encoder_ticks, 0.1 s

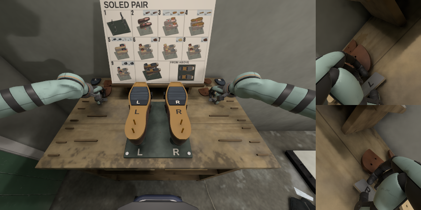R joints 78 78 -65 103 80 -61 62, 620 -287 5, 0 0 -100, 99 14 0, 9, tips 14 23 90, 15 53 91, 5 37 61. L joints 82 79 -70 105 76 -64 76, 619 292 6, 1 0 -100, -100 -1 -1, 18, tips 14 -18 90, 14 -61 91, 5 -37 63. Torso joints 122. Base. Head 0 33. Camera 237 0 419, 64 0 -76, 0 -100 0
2935,2940,1307,3218,2955,1352,2750,9,14,23,90,15,53,91,5,37,61,2978,2947,1249,3239,2909,1314,2908,18,14,-18,90,14,-61,91,5,-37,63,122,0,0,2048,2049,2419

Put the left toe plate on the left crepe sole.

2936,2939,1307,3216,2955,1352,2749,0,15,26,89,15,49,90,5,37,58,2977,2946,1249,3236,2911,1314,2906,18,14,-18,90,14,-61,92,5,-37,62,122,0,0,2048,2047,2417
